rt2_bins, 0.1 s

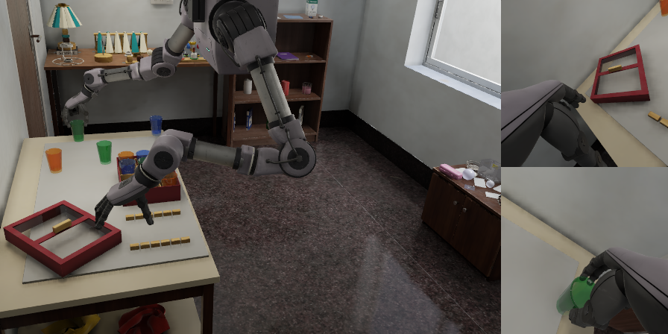R 484 -620 91, 0 0 -100, 99 -13 0, 48, tips 15 14 124, 23 77 125, 5 78 125, -11 40 61, -27 38 56. L 349 320 193, 0 0 -100, -96 28 0, 96, tips 15 12 123, 26 -105 124, 5 -106 125, -16 -106 122, -40 -102 103. Base. Camera 393 1351 862, -30 -84 -45, -95 30 6

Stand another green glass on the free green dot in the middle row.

0 128 128 143 128 128 128 166 128 128 128 128 128 128 128 128 128 128 128 128 128 128 128 128 128 128 128 128 128 0 128 128 128 128 128 128 128 128 128 128 128 128 128 128 128 128 128 128
